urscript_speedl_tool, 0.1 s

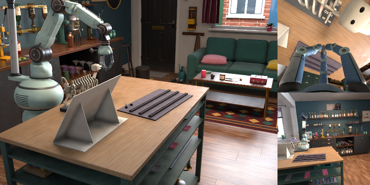R -221 452 1859, 0 100 0, 48 0 88, 11, tips 0 -14 146, 12 7 147, -12 7 147. Base. Camera 683, 0 32 95, 100 0 0

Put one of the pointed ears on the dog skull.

speedl(in_tool([0.177, 0.023, -0.121, -0.06, 0.00, -0.07]), a=5)
rq_move(255)
set_thumb([0.000, 0.000, 0.000])
set_index([0.000, 0.000, 0.000])
set_middle([0.000, 0.000, 0.000])
set_base([0.000, 0.000, 0.00])
